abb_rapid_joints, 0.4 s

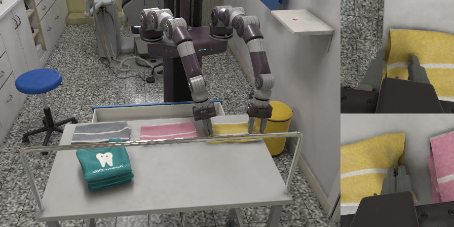R joints -18 74 1 59 18 30 10, 621 29 818, 22 24 -95, -9 -96 -26, 5. L joints 6 75 -1 58 10 38 -19, 644 231 821, 20 -9 -98, -9 -99 7, 42. Torso joints 718. Base. Camera 1737 -233 1696, -82 7 -57, 9 100 -1
T_ROB_R: MoveAbsJ [-18.0,74.1,0.8,58.9,17.9,30.4,10.4], vmax, fine, tool0;
T_ROB_R: g_MoveTo 5.1;
T_ROB_L: MoveAbsJ [6.4,74.7,-1.2,58.3,10.0,37.7,-18.7], vmax, fine, tool0;
T_ROB_L: g_MoveTo 41.6;
Set_torso [718.2];
Set_base [0.0,0.0,0.0];

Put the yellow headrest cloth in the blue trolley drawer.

T_ROB_R: MoveAbsJ [-18.0,74.5,0.7,58.5,17.7,30.7,10.7], vmax, fine, tool0;
T_ROB_R: g_MoveTo 0.0;
T_ROB_L: MoveAbsJ [6.3,76.9,-1.8,55.7,9.8,38.8,-18.2], vmax, fine, tool0;
T_ROB_L: g_MoveTo 39.7;
